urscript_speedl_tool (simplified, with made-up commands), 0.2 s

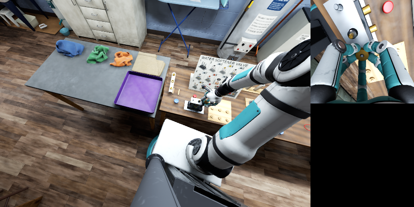R 385 740 331, -10 99 2, 99 10 -5, 22, tips 0 -19 146, 18 -7 147, 11 15 145, -11 15 145, -18 -7 145. Base. Camera 1674, 0 92 40, 100 0 0

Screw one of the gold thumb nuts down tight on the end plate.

speedl(in_tool([0.000, 0.000, 0.004, 0.00, 0.00, 2.02]), a=5)
rq_move(244)
set_thumb([0.000, 0.000, 0.000])
set_index([0.000, 0.000, 0.000])
set_middle([0.000, 0.000, 0.000])
set_ring([0.000, 0.000, 0.000])
set_little([0.000, 0.000, 0.000])
set_base([0.000, 0.000, 0.00])
